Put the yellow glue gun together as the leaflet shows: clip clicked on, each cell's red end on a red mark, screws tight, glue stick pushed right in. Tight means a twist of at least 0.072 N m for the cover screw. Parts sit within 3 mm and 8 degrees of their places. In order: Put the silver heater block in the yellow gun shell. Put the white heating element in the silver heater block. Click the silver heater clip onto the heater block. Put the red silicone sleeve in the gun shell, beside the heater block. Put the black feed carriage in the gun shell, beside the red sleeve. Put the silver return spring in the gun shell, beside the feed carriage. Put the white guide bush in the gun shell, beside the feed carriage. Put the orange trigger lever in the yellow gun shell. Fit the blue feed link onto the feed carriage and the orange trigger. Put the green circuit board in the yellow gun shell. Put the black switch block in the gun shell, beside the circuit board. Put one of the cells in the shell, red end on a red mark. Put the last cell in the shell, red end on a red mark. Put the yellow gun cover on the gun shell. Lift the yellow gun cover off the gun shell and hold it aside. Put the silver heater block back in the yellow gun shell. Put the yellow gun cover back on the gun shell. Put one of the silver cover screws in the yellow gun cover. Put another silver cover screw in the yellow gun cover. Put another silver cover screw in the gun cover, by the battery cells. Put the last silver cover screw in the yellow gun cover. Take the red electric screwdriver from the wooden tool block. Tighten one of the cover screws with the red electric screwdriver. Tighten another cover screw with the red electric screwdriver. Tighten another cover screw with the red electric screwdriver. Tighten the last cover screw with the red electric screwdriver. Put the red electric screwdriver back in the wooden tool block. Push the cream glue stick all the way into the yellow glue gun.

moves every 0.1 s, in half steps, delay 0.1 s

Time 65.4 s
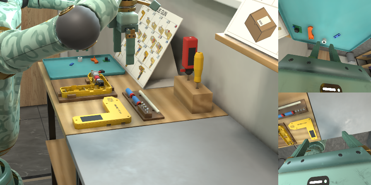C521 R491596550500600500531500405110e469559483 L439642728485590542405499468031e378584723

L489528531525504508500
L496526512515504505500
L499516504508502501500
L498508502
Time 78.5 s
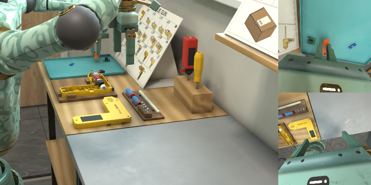C521 R491596550500600500531500405110e469559483 L454648732500600501404500471014e383588723

L497460418500546502500
L497478396500554502500e506488499
L497494384498558502500e512486498
L495500380498560500500e521494497
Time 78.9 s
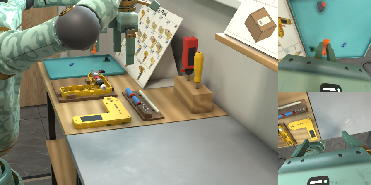C521 R491596550500600500531500405110e469559483 L454640716499600502400499504014e383585723

L494500377498560500500e531496495
L494502377498560502500
L496502378498560502500
L496502378498560500500
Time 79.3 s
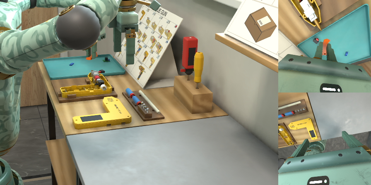C521 R491595550500600500531500405110e469558483 L454640690500600502412499548014e390583721

L496500376498560500500
L495500380498558502500
L494504390498554502500
L495510408498546500500
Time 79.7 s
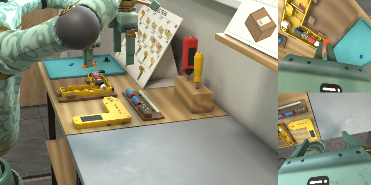C521 R491596550500600500531500405110e469558483 L453640664500600502442499582014e406582717

L495516428498536500500
L498520453498526500500
L500522476500518500500
L498518489
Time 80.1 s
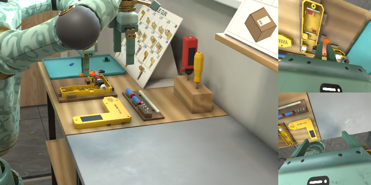C521 R491596550500600500531500405110e469558483 L453643648500600501468499595014e418583710

L499512496
L500506498498500500500
L500504500
hold
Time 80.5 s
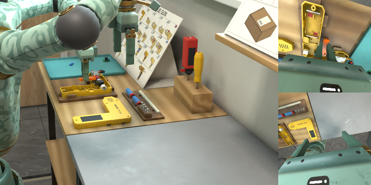C521 R491596550500600500531500405110e469559483 L453646646500600501471499596014e420584709

hold
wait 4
L498502500
L500506500
L502510502500500502500
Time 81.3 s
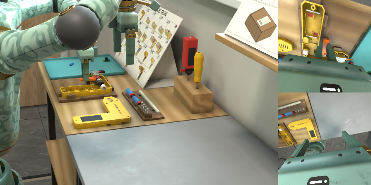C521 R491596550500600500531500405110e469559483 L453647647500600501471499596014e419585709

L502510502
L500510500
L498510500
L498508500
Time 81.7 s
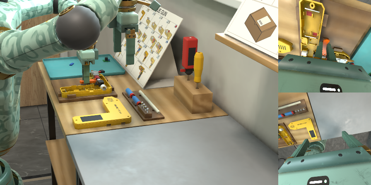C521 R491596550500600500531500405110e469559483 L453649647499600501471499596014e420586709

L500506500
hold
L498500500
hold
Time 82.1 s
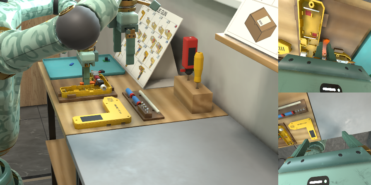C521 R491596550500600500531500405110e469559483 L453651647499600501471499596014e420587709

hold
L500500500500500500510
L500500500500500500504
hold
L498498498
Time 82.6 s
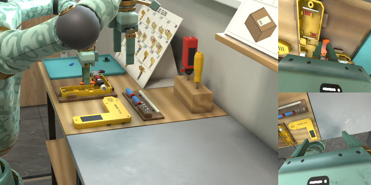C521 R491596550500600500531500405110e469559483 L453651647499600501471499596018e420587709

hold
hold
L500482500
L498464502500498500500
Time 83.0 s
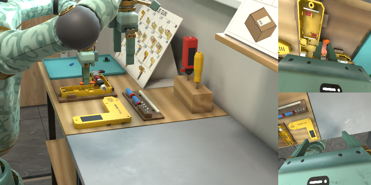C521 R491596550500600500531500405110e469559483 L453651647499600501472499596018e420587709

L497458506500490500500
L493462515502478500522
L491470533502464500500
L484482550500452500500
